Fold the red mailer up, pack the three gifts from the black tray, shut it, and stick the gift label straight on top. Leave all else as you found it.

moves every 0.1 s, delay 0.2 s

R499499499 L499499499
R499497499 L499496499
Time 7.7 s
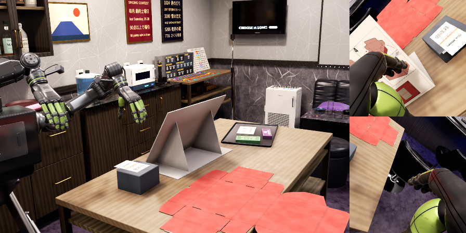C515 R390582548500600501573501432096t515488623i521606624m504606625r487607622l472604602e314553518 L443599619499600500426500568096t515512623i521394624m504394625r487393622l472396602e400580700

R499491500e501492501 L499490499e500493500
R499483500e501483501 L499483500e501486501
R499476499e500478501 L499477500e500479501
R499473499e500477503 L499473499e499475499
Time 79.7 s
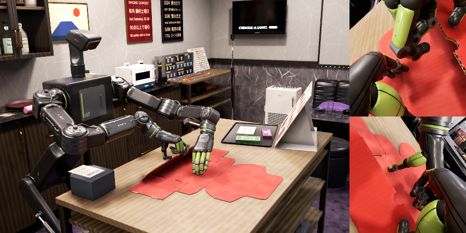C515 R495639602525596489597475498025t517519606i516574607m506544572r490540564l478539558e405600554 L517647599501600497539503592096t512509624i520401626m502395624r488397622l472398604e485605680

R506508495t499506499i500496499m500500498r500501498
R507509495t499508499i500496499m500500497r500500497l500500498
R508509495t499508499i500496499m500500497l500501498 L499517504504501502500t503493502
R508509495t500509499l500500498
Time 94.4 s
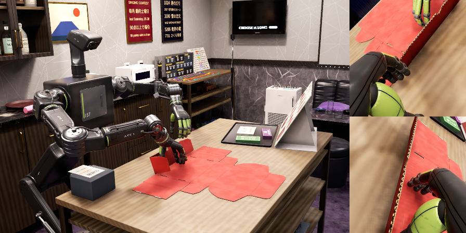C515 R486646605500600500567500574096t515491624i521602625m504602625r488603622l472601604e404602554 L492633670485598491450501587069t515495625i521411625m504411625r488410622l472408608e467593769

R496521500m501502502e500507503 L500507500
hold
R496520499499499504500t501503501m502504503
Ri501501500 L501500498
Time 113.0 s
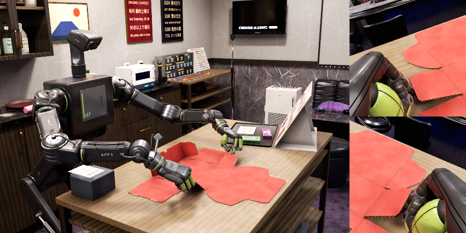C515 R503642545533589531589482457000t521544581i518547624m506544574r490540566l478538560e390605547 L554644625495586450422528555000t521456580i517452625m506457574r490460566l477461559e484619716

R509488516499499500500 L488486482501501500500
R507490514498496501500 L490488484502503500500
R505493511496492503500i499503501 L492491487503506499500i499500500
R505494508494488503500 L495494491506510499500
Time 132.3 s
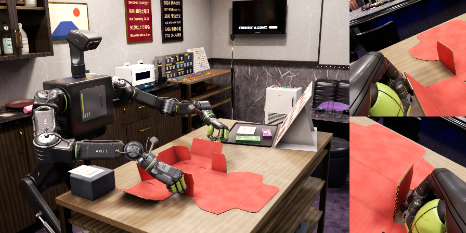C515 R496647543531593519586481452000t521544581i517551625m506544574r490540566l478538560e383603544 L538635629494588452427528562000t521456580i517450625m506457574r490460566l477461559e484614730

R492469492i500499500 L510503517503500497500i500499500
R490463490i500498500 L508498514504500496500i500501500
R488460489499500501500 L505490509505500494500
R479464488498500502500 L501481503506500493500i500499500
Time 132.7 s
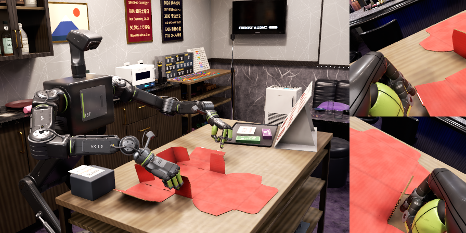C515 R492639539531593519586481452000t521544581i517548625m506544574r490540566l478538560e380598541 L544637636496589455428529563000t521456580i517452625m506457574r490460566l477461559e483613734

R467474488495500502500 L496474496507500494500
R458482487493500503500 L491471489506500494500e508488493
R456486488493500503500 L487474484505500495500e508489490
R461490490493500503500 L487479484504500496500
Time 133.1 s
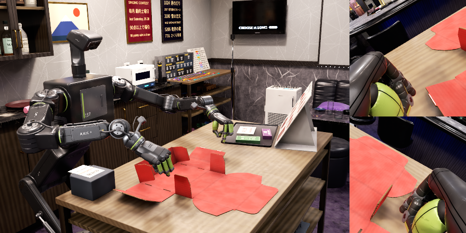C515 R483624535529595515586481453000t521544581i517547624m506544574r490540566l478538560e372591538 L545630638505592462431530565000t521456580i517452624m506457574r490460566l477461559e485609734

R469492492494499503500 L489484485503500497500
R480495495 L492490490
R492497498499500501500 L497495497
L499498500
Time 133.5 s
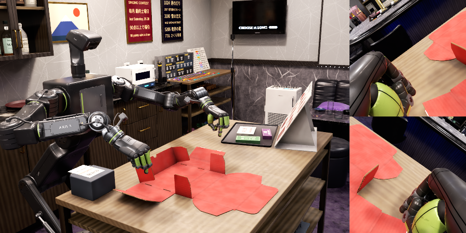C515 R466620530524597505587480455000t521544581i517547624m506544574r490540566l478538560e357587537 L540621631511594468433531567000t521456580i517452624m506457574r490460566l477461559e488606729

hold
hold
Lt500499502i500497501m500500501
Lt499501517i499483504m500499511r500501505l501501501
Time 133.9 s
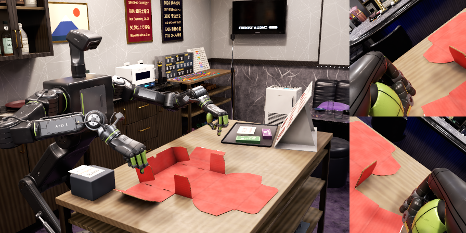C515 R464620530523597504587481455000t521544581i517547624m506544574r490540566l478538560e355587537 L539620630511594468433531567000t521456580i517452624m506457574r490460566l477461559e488605729

Lt496519538i500468504m499488532r499499524l501503515
Lt495542541i502451500m498459547r498473550l499490539
Lt495553526i504462498m498446539r498446550l494458547
Lt498538508i504473496m499454519r498436530l493437529
Lt499519498m500472503r500463508l495445505
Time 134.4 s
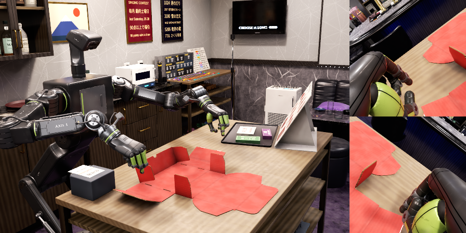C515 R464620530523597504587481455000t521544581i517547624m506544574r490540566l478538560e355587537 L539620630511594468433531567043t517482622i518411628m504435616r489451605l477461587e488605729

Lt500507498m500487499r500483498l499471493
Lr500492498l501489495
hold
Ri500502501 Ll500498499
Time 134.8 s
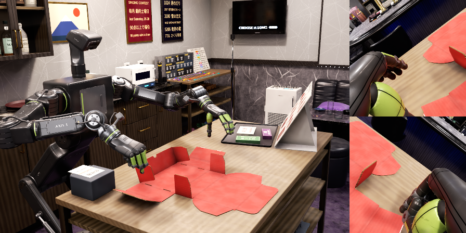C515 R464620530523597504587481455000t521544581i517547624m506544574r490540566l478538560e355587537 L539620630511594468433531567096t516510624i521395624m504396626r488400623l471400604e488605729

Rt500501507i499511503m500500505r500499501
Rt498490531i499528505m499505524r500498515l501498507
Rt495465543i501547502m498530545r498512541l500502529
Rt494447534i503545498m497553544r497550553l496528547
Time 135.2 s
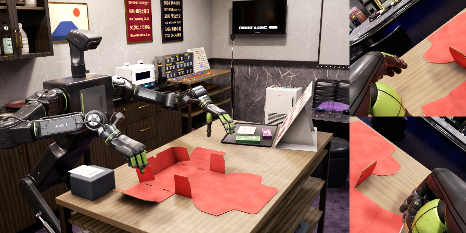C515 R464620530523597504587481455000t521544582i517550625m506544575r490540567l478538560e355587537 L539620630511594468433531567096t516512623i521394624m504394625r488393621l472396603e488605729

Ri505529496m497552527r497566539l493557538
Rt498473500i503516496m501532508r499554515l493562514
Rt500490498i502507498m501517500r501522500l499538497
Rr501508498l500517493
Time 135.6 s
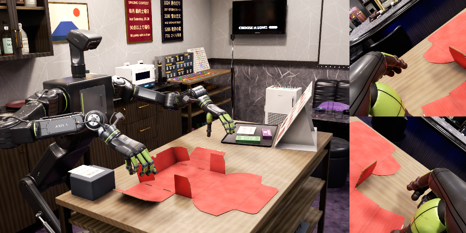C515 R464620529523597504587481455081t515498625i519599626m503589626r487580622l473562608e355587537 L539620630511594468433531567096t516512623i521394624m504394625r488393621l472396602e488605729

Rr500504499l501507497
hold
Rt500506501i500497501m500497500r500497500l500499501 Lt499496501i500504501m500504500r500504500l500503501
R501499502499497500500t500516501i500488501m500488499r500488500l501491505 L494499496501500500500
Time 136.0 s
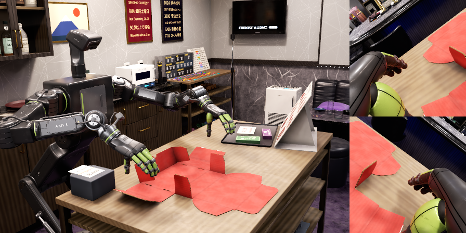C515 R464620530523597504587481455096t515488623i521606624m504606626r488605622l472603603e355587537 L539620630511594468433531567096t516512623i521394624m504394625r488393621l472396602e488605729

R504499504497494500500m500489500l500490505 L488500490503501500500i500503501m500503500l500502501
R508499506495490500500t500512500i500488500m500488500r500489500l501491504 L480501482505502501500l500502501
R511499507494486500500t499512500i500489500m500488500r500489500l500491503 L475501476506503502500
R513499508493484501500t499514500i500488500m500488500r500488500l500489502 L470501471506504502500l500501501
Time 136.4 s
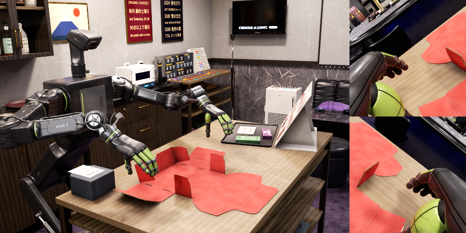C515 R465620530523597503589480460080t516501625i521595626m504596625r488596622l472597606e356587537 L537620628511595470433529568096t515509624i521398625m504398625r488397621l472399603e488605727

R513499508492484501500t500513500i500488500m500488500r500489500l500486501 L467501470507503502500
R513499509492483500500t500504500i500489500m500489500r500488500l500489500 L465501469508503502500
R513500509492483500500t500502500i500495500m500495500r500495500l500497500 L465502468508504502500l500499499
R513499509492483500500t500502500i500496500m500495500r500495500l500498500e516498502 L466502468507504503500e503493464
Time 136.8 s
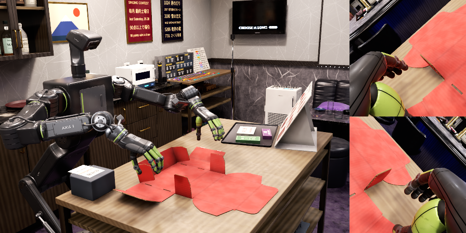C515 R471620533521598498596478483051t515516624i521582625m504583625r488583622l472583610e362587537 L524622617507598479436521574096t515509624i521398625m504398625r488397621l472399604e490605716

R513499509492483500500t501507499i500497499m500499499 L467502469507504503500
R513499509493484500500t500501500i500498500m500498500l500499500 L467504470508504502500
R513499509493483500500t500507499i500495500m500497500 L467507470507503502500
R513499508492483500500t500498500i500500501m500499500 L473515476505502502500
